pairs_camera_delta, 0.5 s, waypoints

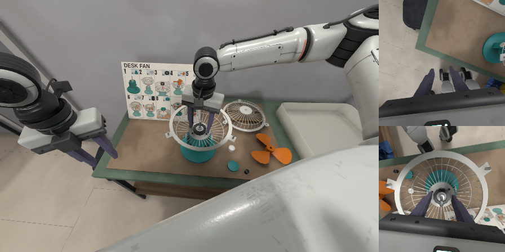R 43 3 522, 0 63 78, -93 -28 23, 63. L -260 96 382, 0 62 78, 91 -33 27, 49. Base. Head -21 51. Camera 579, 0 -63 -78

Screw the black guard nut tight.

R: position x=+0 y=+0 z=+1 rotation rx=-0.1 ry=-42.4 rz=-52.9 | L: position x=+1 y=+0 z=+0 rotation rx=+0.2 ry=+0.5 rz=-0.4 | base forward=-1 left=+0 turn_left=+0.0
